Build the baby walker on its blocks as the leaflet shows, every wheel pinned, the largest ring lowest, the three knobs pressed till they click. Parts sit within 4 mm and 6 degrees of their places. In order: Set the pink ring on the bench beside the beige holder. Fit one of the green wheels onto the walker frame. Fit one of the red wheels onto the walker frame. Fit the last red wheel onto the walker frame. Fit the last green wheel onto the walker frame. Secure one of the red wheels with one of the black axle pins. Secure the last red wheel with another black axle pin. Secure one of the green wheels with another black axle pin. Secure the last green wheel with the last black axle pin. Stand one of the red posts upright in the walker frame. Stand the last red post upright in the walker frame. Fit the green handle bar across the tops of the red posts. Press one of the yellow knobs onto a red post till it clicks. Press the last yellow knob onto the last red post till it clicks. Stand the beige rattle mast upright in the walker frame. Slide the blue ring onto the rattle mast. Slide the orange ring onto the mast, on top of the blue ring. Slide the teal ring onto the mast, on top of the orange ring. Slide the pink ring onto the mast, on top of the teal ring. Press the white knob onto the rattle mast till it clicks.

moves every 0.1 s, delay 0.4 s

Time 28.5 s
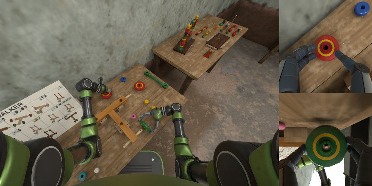C558 R512697308430534438568509427092t500446645i512555647m488556647e557659247 L432690376490590543600509503045t500531646i512470646m488470647e440655270 E500557

hold
hold
hold
R498499498499500501500 L500503500t500508500i500491500m500492500
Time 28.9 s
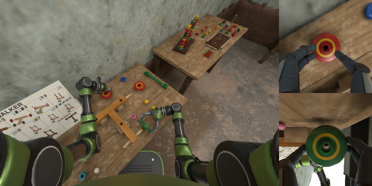C558 R512697308430534438568509427092t500446645i512555647m488556647e557659246 L431694377494594534599501517045t500531646i512470646m488470647e439654273 E500557

R497499497498500501500 L500506500t500516500i500483500m500483500
R495499495 L500508501t500523500i500476500m500476500
R494499493 L500508501t500526500i500474500m500474500
R492499491 L500509501
R489500488 L501509501
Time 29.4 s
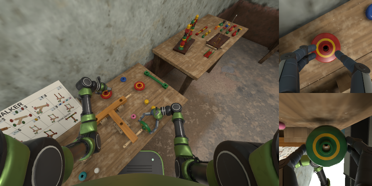C558 R512697308429534438568509427092t500446645i512555647m488556647e557659247 L431695377494594533598500517053t500535646i512466646m488466647e439654273 E500557

R485499485 L501509501t500503499
R482499482 L500509501
R482499482500500501500 L500509501
R484499484 L500508501
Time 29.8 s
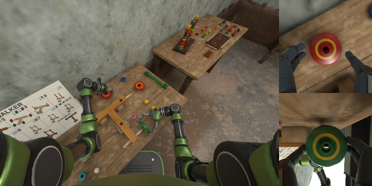C558 R509697306429533437568508427092t500446645i512555647m488556647e557659244 L431699378494594533598500517107t500563646i512439647m488439647e439654273 E500557

R488500487 L500507501
R491499490 L500506501
R495499494 L500506500
L500506500
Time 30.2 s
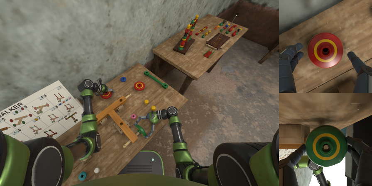C558 R503697300429532437568508427092t500447645i512555647m488556647e557658238 L431702379494594533598500517110t500564645i512437647m488437647e439654274 E500557

hold
R500499499
hold
hold
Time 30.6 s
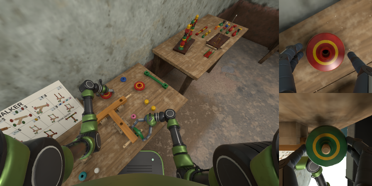C558 R500697297429532437568509427092t500447645i512555647m488556647e558658236 L431705379494594533598500517110t500564645i512437647m488437647e439654274 E500557

Rt500515500i500487501m500487501 L501500499t500495500i500505500m500504500
R501499500t500499500i500500501m500500501 L501501499
Rt500499500i500501500m500501500 Lt500495500i500505500m500504500
Rt500498500i500502500m500502500 Lt500495500i500505500m500504500
Rt500497500i500503500m500503500 L500500499t500495500i500505500m500505500
R502499501t500492500i500506500m500506500 Lt500495500i500505500
